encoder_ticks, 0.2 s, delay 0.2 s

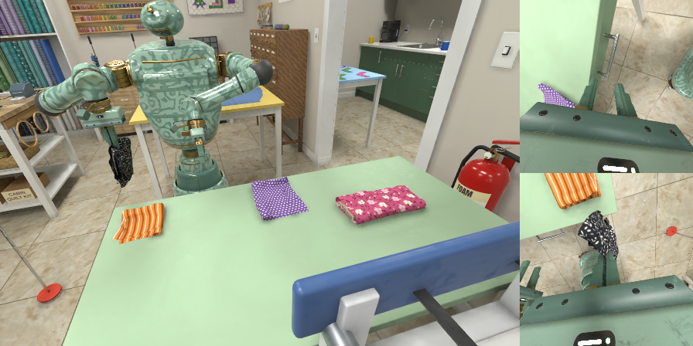R joints 87 41 -64 99 137 -139 109, 509 -216 1007, 0 0 -100, -1 -100 0, 3. L joints 102 21 -111 115 84 -90 39, 474 56 884, 43 0 -90, -90 -1 -43, 32. Torso joints 289. Base. Camera 1382 90 1338, -84 18 -51, 23 97 -5
3040,2512,1315,3177,3607,461,3291,3,3205,2288,787,3360,2999,1028,2497,32,289,0,0,2048

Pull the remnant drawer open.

3040,2512,1315,3177,3607,461,3291,4,3191,2283,784,3347,2984,1035,2492,32,289,0,0,2048
